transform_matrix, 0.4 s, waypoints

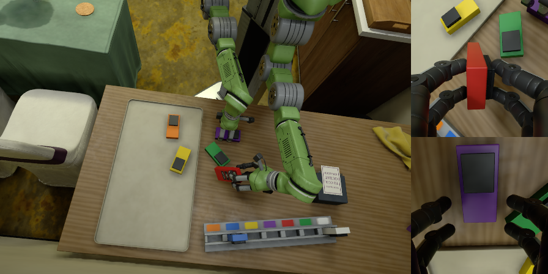R 347 281 60, 0 -1 -100, 68 74 0, 61, tips 18 -39 146, 18 38 147, -18 38 146, -18 -39 146. L 459 465 156, 25 -56 -79, -96 -2 -29, 23, tips 19 20 146, 18 -19 146, -18 -19 145, -18 20 145. Base. Camera 731 505 981, -30 -24 -92, -80 60 10
right matrix: -0.736 0.677 0.001 0.347 0.677 0.736 -0.006 0.281 -0.005 -0.004 -1.000 0.060; gripper: 0.061; thumb: 0.018 -0.039 0.146; index: 0.018 0.038 0.147; middle: -0.018 0.038 0.146; ring: -0.018 -0.039 0.146
left matrix: -0.148 -0.956 0.254 0.459 -0.831 -0.019 -0.556 0.465 0.536 -0.294 -0.791 0.156; gripper: 0.023; thumb: 0.019 0.020 0.146; index: 0.018 -0.019 0.146; middle: -0.018 -0.019 0.145; ring: -0.018 0.020 0.145
base: 0.000 0.000 0.000

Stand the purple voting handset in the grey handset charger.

right matrix: -0.737 0.676 -0.003 0.347 0.676 0.737 0.000 0.282 0.002 -0.002 -1.000 0.057; gripper: 0.062; thumb: 0.018 -0.038 0.146; middle: -0.018 0.039 0.146
left matrix: -0.761 -0.620 0.190 0.440 -0.645 0.694 -0.320 0.554 0.067 -0.366 -0.928 0.163; gripper: 0.008; thumb: 0.019 -0.002 0.137; index: 0.018 0.009 0.132; middle: -0.018 0.010 0.132; ring: -0.018 -0.008 0.133
